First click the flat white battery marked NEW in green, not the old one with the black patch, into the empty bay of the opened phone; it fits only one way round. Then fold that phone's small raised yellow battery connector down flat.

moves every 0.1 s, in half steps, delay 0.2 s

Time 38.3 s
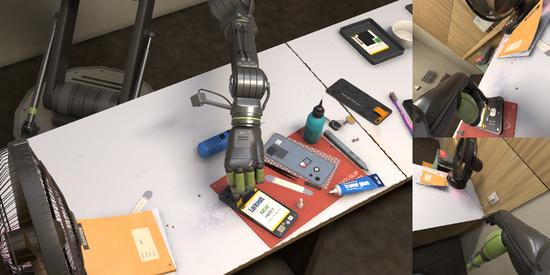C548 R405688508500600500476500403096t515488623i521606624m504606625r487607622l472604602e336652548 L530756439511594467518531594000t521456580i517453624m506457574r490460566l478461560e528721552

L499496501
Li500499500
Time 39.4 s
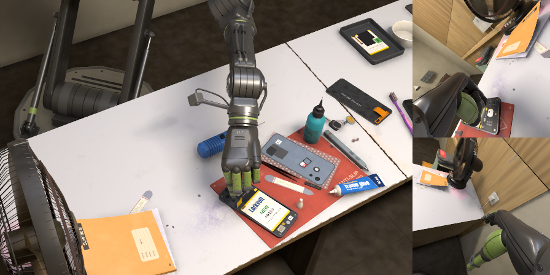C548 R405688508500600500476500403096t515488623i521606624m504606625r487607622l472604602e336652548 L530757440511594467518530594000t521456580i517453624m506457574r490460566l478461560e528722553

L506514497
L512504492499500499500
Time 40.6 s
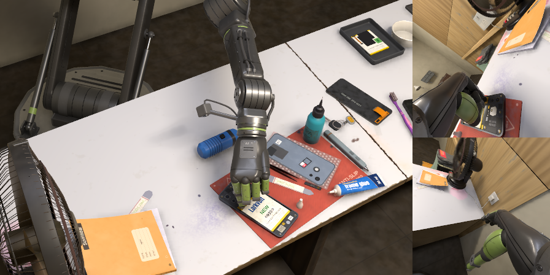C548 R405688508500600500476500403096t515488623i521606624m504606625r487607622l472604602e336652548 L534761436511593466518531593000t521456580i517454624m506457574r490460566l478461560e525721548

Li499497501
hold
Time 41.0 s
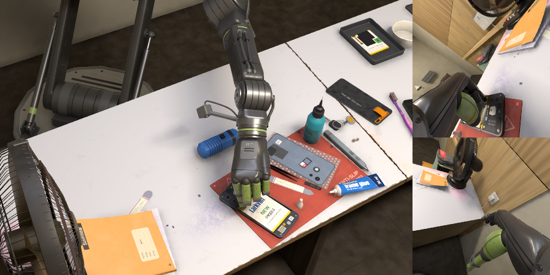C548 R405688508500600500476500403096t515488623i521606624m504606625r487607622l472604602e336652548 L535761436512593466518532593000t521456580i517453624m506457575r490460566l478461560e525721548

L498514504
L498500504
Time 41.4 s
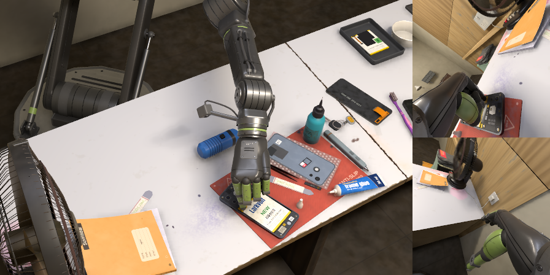C548 R405688508500600500476500403096t515488623i521606624m504606625r487607622l472604602e336652548 L535761436512593466518532593000t521456580i517451625m506457575r490460566l478461560e525721548

L492434515i500501500
L486434535i500502499
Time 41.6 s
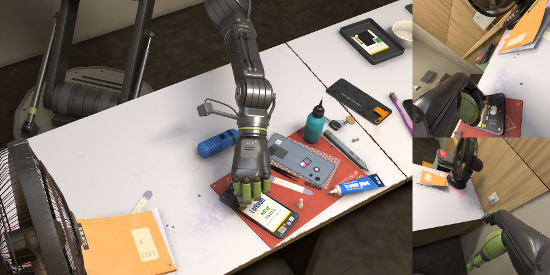C548 R405688507500600500476500403096t515488623i521606624m504606625r487607622l472604602e336652548 L535759436512594467518531593000t521456580i517450625m506457575r490460566l478461560e526721548

L481440550
L473448563
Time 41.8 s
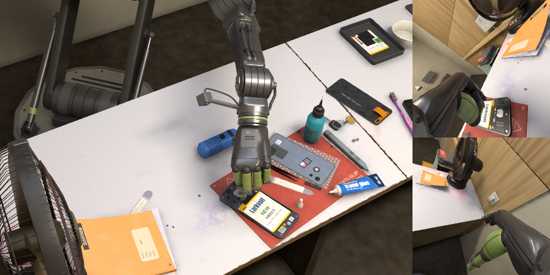C548 R405688508500600500476500403096t515488623i521606624m504606625r487607622l472604602e336652548 L534752438512594467518531593000t521456580i517451625m506457575r490460566l478461560e528719550

L470454571
L469460572
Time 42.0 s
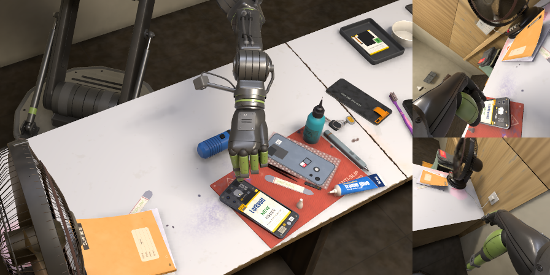C548 R405688508500600500476500403096t515488623i521606624m504606625r487607622l472604602e336652548 L532745444512593467518531593000t521456580i517453624m506457575r490460566l478461560e532718555

L470462571
L473466563
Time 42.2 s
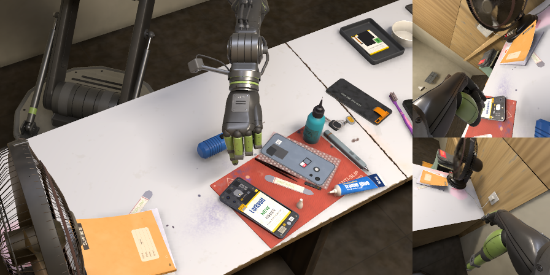C548 R405688508500600500476500403096t515488623i521606624m504606625r487607622l472604602e336652548 L529741452512593467518531593000t521456580i517452624m506457575r490460566l478461560e537717562

L478472550
L484480536
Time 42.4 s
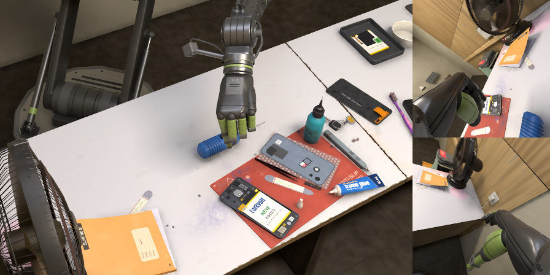C548 R405688508500600500476500403096t515488623i521606624m504606625r487607622l472604602e336652548 L526737459512593466518531593000t521456580i517452624m506457575r490460566l478461560e540716568

L490486525
L495492515
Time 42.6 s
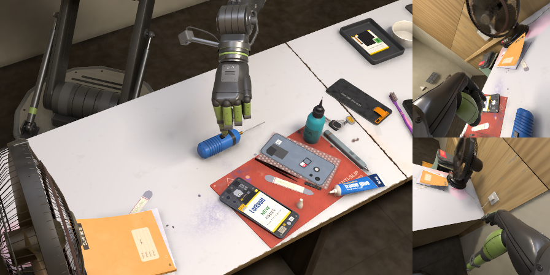C548 R405688508500600500476500403096t515488623i521606624m504606625r487607622l472604602e336652548 L524734464512594467518531593000t521456580i517452624m506457575r490460566l478461560e541716572

hold
hold
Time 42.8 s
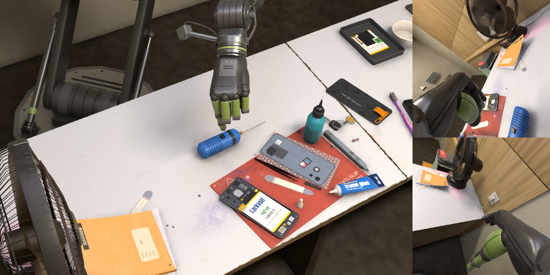C548 R405688508500600500476500403096t515488623i521606624m504606625r487607622l472604602e336652548 L523733466512594467518531593000t521456580i517452624m506457575r490460566l478461560e541716574

L499496501
hold
hold
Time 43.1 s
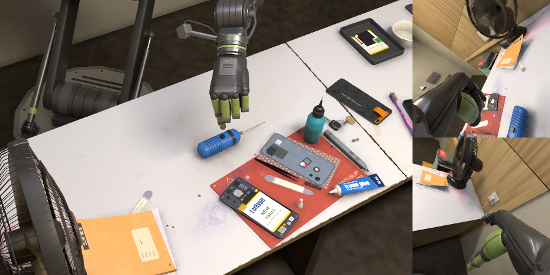C548 R405688508500600500476500403096t515488623i521606624m504606625r487607622l472604602e336652548 L523733466512594467518531593000t521456580i517452624m506457575r490460566l478461560e541716574

hold
hold
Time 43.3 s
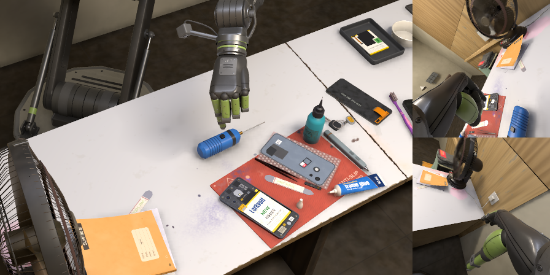C548 R405688508500600500476500403096t515488623i521606624m504606625r487607622l472604602e336652548 L523733466512594467518531593000t521456580i517452624m506457575r490460566l478461560e542716574

L499498501
hold
L499498501
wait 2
Lt500500501
Lt499501516i499486504m500499509r500501503l500500501
Lt497517537i500464505m499488532r500501521l501502512
Lt495545541i502457502m498467546r498477548l499492536
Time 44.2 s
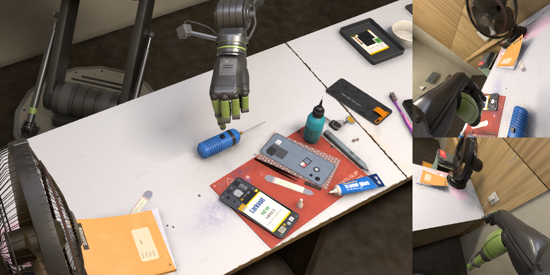C548 R405688508500600500476500403096t515488623i521606624m504606625r487607622l472604602e336652548 L523733466512594467518531593000t521456580i517452624m506457575r490460566l478461560e541716574

Lt496550525i504463497m499446537r497441549l495460546
Lt497537506i504475495m499452518r498441530l493435527
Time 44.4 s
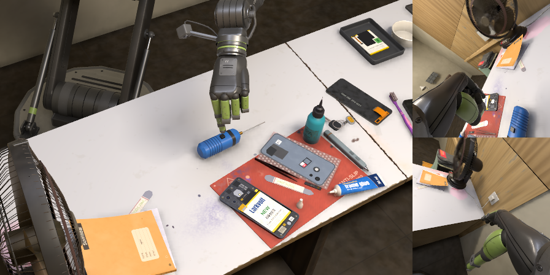C548 R405688508500600500476500403096t515488623i521606624m504606625r487607622l472604602e336652548 L523733466512594467518531593000t520458599i516436628m505455588r490462573l478463563e541716574

Lt499518498m500470503r500460506l496448506
Lm500487499r500483498
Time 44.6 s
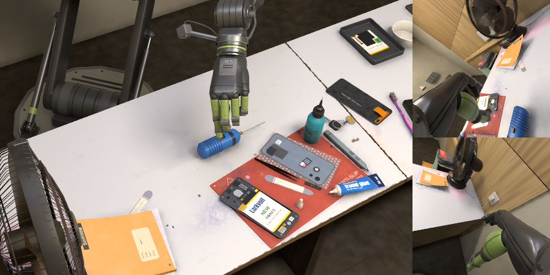C548 R405688508500600500476500403096t515488623i521606624m504606625r487607622l472604602e336652548 L523733466512594467518531593063t516494625i519408628m504425622r488437616l477452599e541716574

Lr500492499l501493497
Li500499500l500495497
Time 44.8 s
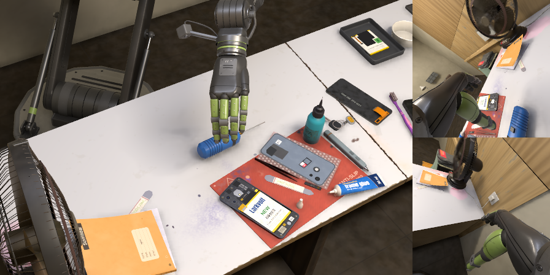C548 R405688508500600500476500403096t515488623i521606624m504606625r487607622l472604602e336652548 L523733466512594467518531593096t515509624i521396625m504399626r487402623l472405606e541716574

hold
hold
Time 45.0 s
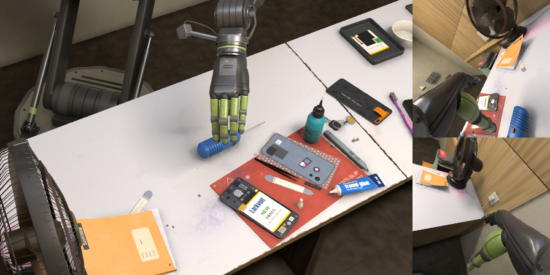C548 R405688508500600500476500403096t515488623i521606624m504606625r487607622l472604602e336652548 L523733466512594467518531593096t515512623i521395624m504394625r487395622l472399604e541716574

hold
hold
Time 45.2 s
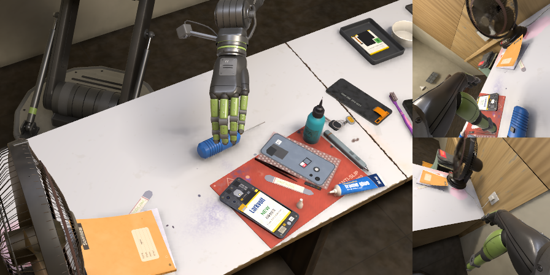C548 R405688508500600500476500403096t515488623i521606624m504606625r487607622l472604602e336652548 L523733466512594467518531593096t515512623i521394624m504394625r487393622l473397603e541716574

hold
hold
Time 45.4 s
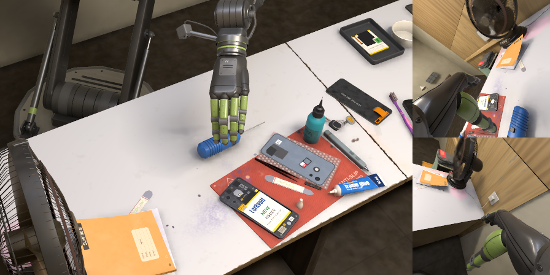C548 R405688508500600500476500403096t515488623i521606624m504606625r487607622l472604602e336652548 L523733466512594467518531593096t515512623i521394624m504394625r487393622l473398603e541716574

hold
hold
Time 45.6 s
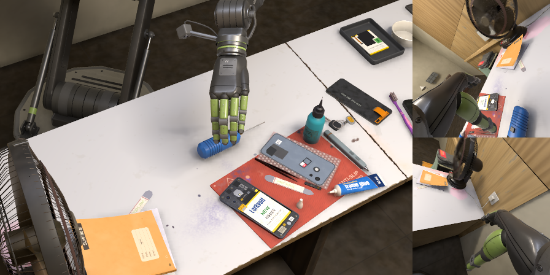C548 R405688508500600500476500403096t515488623i521606624m504606625r487607622l472604602e336652548 L523733466512594467518531593096t515512623i521394624m504394625r487393622l473398603e541716574

done
